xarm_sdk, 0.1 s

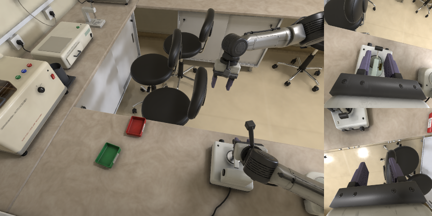R 527 -159 1048, 7 34 -94, 100 3 9, 54. L 425 75 986, 3 -71 -71, -100 -5 0, 35. Base. Camera 643 411 1636, 15 -56 -82, -98 -21 -4
right.set_servo_cartesian([527.5, -159.0, 1047.6, 174.8, -19.9, 93.4])
right.set_gripper_position(487)
left.set_servo_cartesian([425.2, 75.1, 985.7, 179.8, -45.0, -86.8])
left.set_gripper_position(315)
base.move(0.0, 0.0, 0.0)

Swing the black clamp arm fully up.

right.set_servo_cartesian([500.5, -130.8, 1020.8, 176.1, -28.7, 92.9])
right.set_gripper_position(450)
left.set_servo_cartesian([444.4, 102.4, 1004.6, 179.9, -45.7, -78.9])
left.set_gripper_position(292)
base.move(-0.1, 0.0, 0.0)
